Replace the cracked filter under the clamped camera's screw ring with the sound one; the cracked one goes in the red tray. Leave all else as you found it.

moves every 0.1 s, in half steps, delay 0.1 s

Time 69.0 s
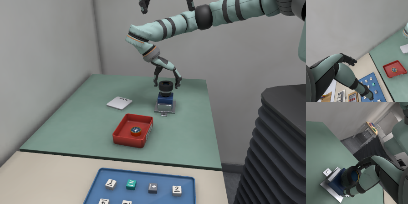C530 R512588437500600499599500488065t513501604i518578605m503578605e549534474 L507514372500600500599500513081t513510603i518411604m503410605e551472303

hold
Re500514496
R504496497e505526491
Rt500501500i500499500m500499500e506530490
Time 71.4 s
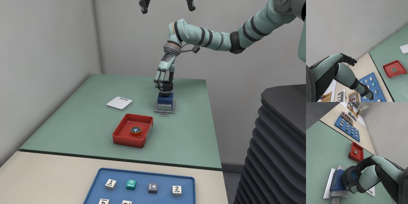C530 R511588437500600500422501437047t512509605i518569605m503568605e592563482 L507514372500600500599500513081t513510603i518411604m503410605e551472303

R502498497502610501500t505526495i499483498m500493499
R503498495500610500500t505528494i499482497m500492498e497554435
R502498497499610502500t505529493i499481496m500491498
R502498497502610501500t505530493i499480496e475568376
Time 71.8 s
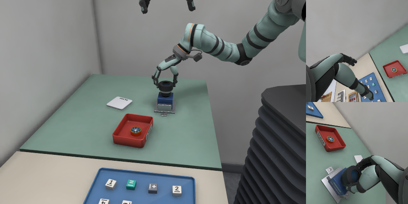C530 R511588437500600499401501517046t513509604i518568605m503567605e592574469 L507514372500600500599500513081t513510603i518411604m503410605e551472303

R502498497502610501500
R500496496502610501500m501493499
R500498496503598499500t503529494i499482497
R500498496503580499500
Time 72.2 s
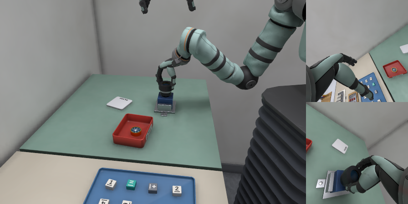C530 R512588437500600499444501583046t513509605i518568605m503567605e586584434 L508514372500600500599500513081t513510603i518411604m503410605e551472303

R502496497503550499500t504527495i499484498m500494499
R502498497503520499500t505526495
Rt505525495
Ri499484498m501494499
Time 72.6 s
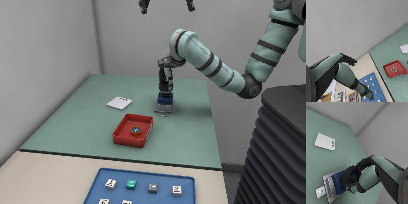C530 R512588437500600500465500594046t513509605i518569605m503567605e583583423 L507514372500600500599500513081t513510603i518411604m503410605e551472303

Rt504524496
Rt501512499i499492499m500497499
R499498497500498500500t499500500i500499500m499500500
R499498497500496500500t500499500i500501500m500501500
R501498498500496500500t500498500i500501500m500501500
